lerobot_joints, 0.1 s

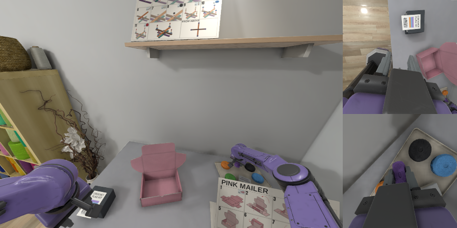R joints 91 56 48 48 -78 -51 82, 578 -675 856, 23 -45 -87, -90 -44 -1, 33. L joints 152 49 47 132 -46 -90 143, 409 195 1112, 26 13 -96, 73 -67 11, 47. Torso joints 790. Base. Camera 139 -27 1539, 87 -26 -43, -29 -96 0
{"right_j1.pos": 90.9, "right_j2.pos": 56.1, "right_j3.pos": 47.8, "right_j4.pos": 48.5, "right_j5.pos": -78.0, "right_j6.pos": -51.1, "right_j7.pos": 81.9, "right_grip.pos": 35, "left_j1.pos": 152.5, "left_j2.pos": 48.8, "left_j3.pos": 47.5, "left_j4.pos": 131.6, "left_j5.pos": -45.9, "left_j6.pos": -90.2, "left_j7.pos": 142.7, "left_grip.pos": 50, "t1.pos": 789.9, "forward.pos": 0.0, "left.pos": 0.0, "turn_left.pos": 0.0}

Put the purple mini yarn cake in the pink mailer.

{"right_j1.pos": 92.2, "right_j2.pos": 56.5, "right_j3.pos": 47.5, "right_j4.pos": 49.3, "right_j5.pos": -77.8, "right_j6.pos": -52.2, "right_j7.pos": 82.1, "right_grip.pos": 34, "left_j1.pos": 152.3, "left_j2.pos": 48.6, "left_j3.pos": 47.5, "left_j4.pos": 131.4, "left_j5.pos": -45.9, "left_j6.pos": -90.2, "left_j7.pos": 142.6, "left_grip.pos": 50, "t1.pos": 789.7, "forward.pos": 0.0, "left.pos": 0.0, "turn_left.pos": 0.0}
